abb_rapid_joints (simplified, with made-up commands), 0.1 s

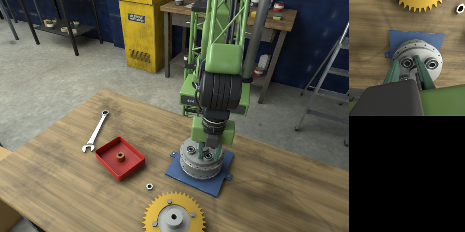R joints -8 24 125 0 30 1, 658 87 90, 2 0 -100, 13 -99 0, 37. Torso joints 547. Camera 1101 100 617, -74 -20 -64, -28 96 1
MoveAbsJ [-8.3,23.7,124.8,-0.1,30.2,1.0], v10, fine, tool0;
g_MoveTo 36.6;
Set_torso [546.9];

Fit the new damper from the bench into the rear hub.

MoveAbsJ [-8.3,23.0,124.4,-0.2,31.3,1.1], v30, fine, tool0;
g_MoveTo 36.7;
